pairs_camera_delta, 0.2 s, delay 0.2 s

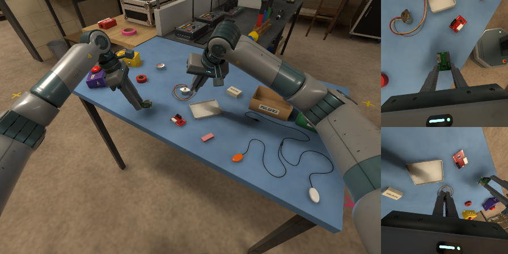R 16 -156 705, -28 26 92, -96 -10 -26, 6. L -216 -98 741, 32 64 70, 11 70 -70, 39. Camera 530, 0 -67 -74

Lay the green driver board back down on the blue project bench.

R: position x=+35 y=+19 z=+28 rotation rx=-2.1 ry=+4.3 rz=-15.7 grip=-6 | L: position x=-3 y=+21 z=+22 rotation rx=+1.9 ry=+1.2 rz=+4.3 grip=-10
